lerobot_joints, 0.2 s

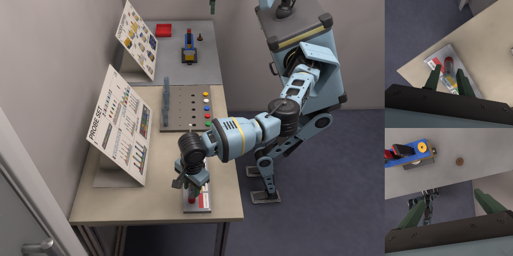R joints 23 110 20 113 114 -96 29, 380 -441 218, 0 0 -100, 0 -100 0, 110. L joints 131 66 -111 51 -80 87 -151, 509 660 70, 0 0 -100, 71 -71 0, 35. Torso joints 405. Base. Camera 516 1237 935, -1 -71 -70, -100 2 0
{"right_j1.pos": 23.1, "right_j2.pos": 109.7, "right_j3.pos": 20.0, "right_j4.pos": 113.1, "right_j5.pos": 114.4, "right_j6.pos": -96.1, "right_j7.pos": 28.6, "right_grip.pos": 100, "left_j1.pos": 130.9, "left_j2.pos": 66.0, "left_j3.pos": -111.4, "left_j4.pos": 51.0, "left_j5.pos": -80.2, "left_j6.pos": 86.8, "left_j7.pos": -151.4, "left_grip.pos": 32, "t1.pos": 404.9, "forward.pos": 0.0, "left.pos": 0.0, "turn_left.pos": 0.0}

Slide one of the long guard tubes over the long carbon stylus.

{"right_j1.pos": 23.2, "right_j2.pos": 109.6, "right_j3.pos": 19.9, "right_j4.pos": 113.1, "right_j5.pos": 114.3, "right_j6.pos": -96.2, "right_j7.pos": 28.6, "right_grip.pos": 100, "left_j1.pos": 133.3, "left_j2.pos": 65.8, "left_j3.pos": -110.8, "left_j4.pos": 50.7, "left_j5.pos": -81.2, "left_j6.pos": 89.6, "left_j7.pos": -151.4, "left_grip.pos": 32, "t1.pos": 404.9, "forward.pos": 0.0, "left.pos": 0.1, "turn_left.pos": 0.0}
